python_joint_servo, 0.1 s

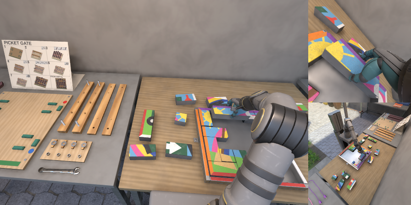R joints 27 32 -2 92 42 28 -61, 555 -197 83, 0 2 -100, 100 0 0, 52, tips 13 8 105, 18 73 106, 3 73 106. Torso joints 495. Base. Camera 21 164 669, 70 5 -71, 7 -100 0
arm.servo_j([0.479, 0.563, -0.028, 1.612, 0.727, 0.494, -1.062])
arm.gripper.move(0.052)
arm.move_thumb(0.013, 0.008, 0.105)
arm.move_index(0.018, 0.073, 0.106)
arm.move_middle(0.003, 0.073, 0.106)
torso.move(0.495)
base.move(0.000, 0.000, 0.000)

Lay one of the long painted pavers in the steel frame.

arm.servo_j([0.498, 0.581, -0.015, 1.601, 0.746, 0.509, -1.075])
arm.gripper.move(0.037)
arm.move_thumb(0.016, 0.050, 0.092)
arm.move_index(0.017, 0.045, 0.101)
arm.move_middle(0.004, 0.056, 0.102)
